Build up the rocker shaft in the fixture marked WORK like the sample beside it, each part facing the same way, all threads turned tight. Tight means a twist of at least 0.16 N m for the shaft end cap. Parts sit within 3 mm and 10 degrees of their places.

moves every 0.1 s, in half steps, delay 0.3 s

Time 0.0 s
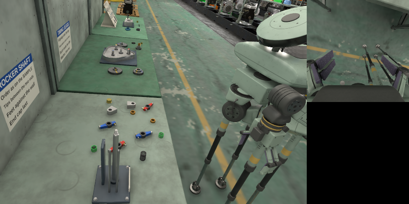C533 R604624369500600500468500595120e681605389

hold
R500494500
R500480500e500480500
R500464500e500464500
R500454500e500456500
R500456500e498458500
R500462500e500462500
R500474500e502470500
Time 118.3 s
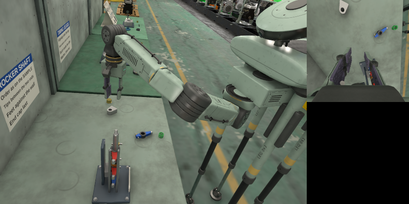C533 R471612433501600499597499477036e534577379

R475512596502518502500e463510578
R477534588502516502500e467520566
R481558576500512502500e472528552
R486580548500508502500e478538522
R492596526502506500500e484546496
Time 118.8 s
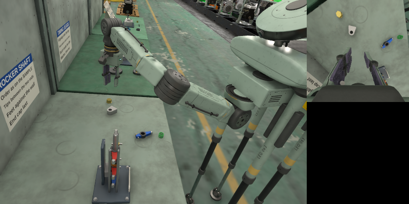C533 R464614461501600500592499460036e523580401

R498602508502502500500e488546482
R500602500e490546478
R500584498e492540482
R500570500e496532486
R500550500
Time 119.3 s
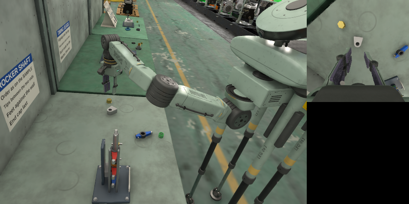C533 R461638470501600499589499455036e518591402

R500538500
R500522500
R500514500
hold
R500502500
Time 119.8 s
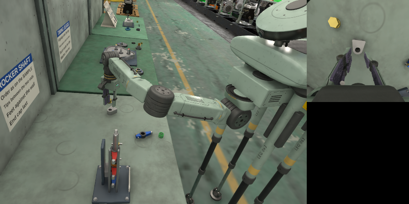C533 R461654470500600500589500455036e517598400

hold
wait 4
R500504500500500500517
R502506500
R502510500
R500514498500498500500
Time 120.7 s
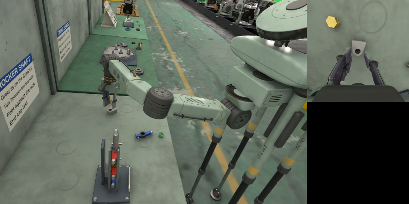C533 R461656470500600500589500455036e517599400

R500524498
R502534500500498500500
R502536502
R500530500e500506498
R500520500e502502496
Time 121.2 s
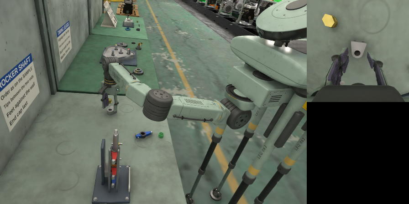C533 R462661470500600500590500456053e517602399

R500512500
R500508500
hold
hold
hold
